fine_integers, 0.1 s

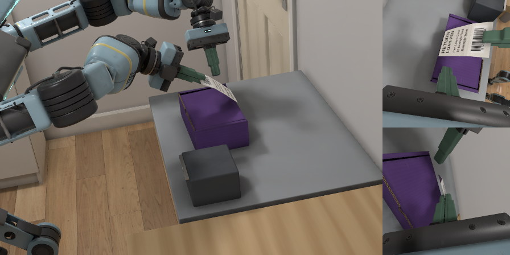R 663 71 159, 85 17 -51, 50 10 86, 0. L 705 161 130, 14 -56 -82, -97 -25 0, 0. Base. Camera 698 -1338 854, -4 86 -51, 99 -1 -11
66257,7103,15898,14500,17677,10079,4,70517,16141,13026,21237,-16488,6688,0,0,0,0

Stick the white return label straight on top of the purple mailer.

66260,7090,15891,14497,17670,10107,0,70512,16130,13021,21234,-16484,6688,24,4,-7,2
